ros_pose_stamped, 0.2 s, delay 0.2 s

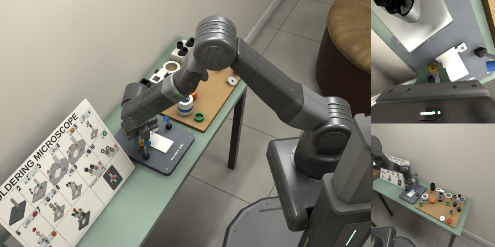R 246 541 27, 0 0 -100, 40 -92 0, 25. Base. Camera -688 505 1236, 63 -8 -77, -13 -99 -1
pose: {position: {x: 0.2456, y: 0.5411, z: 0.0269}, orientation: {x: 0.979, y: 0.203, z: -0.001, w: 0.001}}
gripper: {position: 0.0249}
base: {forward: 0.0000, left: 0.0000, turn_left: 0.000}

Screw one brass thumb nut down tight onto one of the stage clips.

pose: {position: {x: 0.2457, y: 0.5418, z: 0.0272}, orientation: {x: 0.986, y: -0.167, z: -0.001, w: 0.002}}
gripper: {position: 0.0399}
base: {forward: -0.0002, left: 0.0000, turn_left: 0.000}
